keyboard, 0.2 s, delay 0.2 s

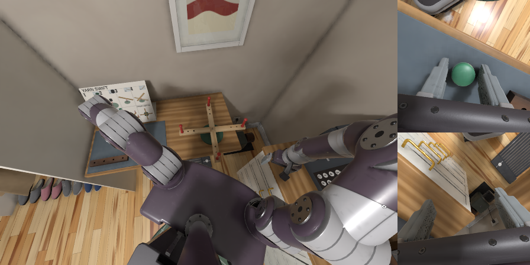R 356 635 158, -1 100 0, -91 -1 42, 94. L -385 847 270, 11 97 -23, -90 0 -43, 48. Base. Camera 880, -1 88 47, 100 1 0

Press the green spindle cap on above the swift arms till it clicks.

L> x47
